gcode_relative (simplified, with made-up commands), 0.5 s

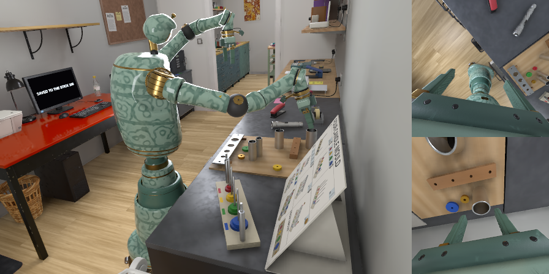R 675 -369 128, 26 -19 -95, 56 83 -1, 62. L 474 111 368, 0 0 -100, 0 -100 0, 110. Base. Camera -3 -1360 569, 19 90 -38, 97 -24 -8

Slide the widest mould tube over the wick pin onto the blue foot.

T1 G91 G1 X4.1 Y2.0 Z-10.5 A0.0 B-0.1 C-0.1 S61.8
